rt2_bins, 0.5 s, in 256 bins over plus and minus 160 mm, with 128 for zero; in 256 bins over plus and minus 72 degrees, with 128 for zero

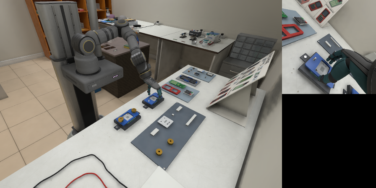R 471 137 842, 0 4 -100, 100 0 0, 49, tips 13 8 105, 20 69 105, 5 69 105. Base. Camera 830 -397 1315, -52 62 -59, 74 67 4

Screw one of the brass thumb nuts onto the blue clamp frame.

0 181 68 138 127 128 121 120 127 126 128 128 130 128 128 130 128 128 128 128
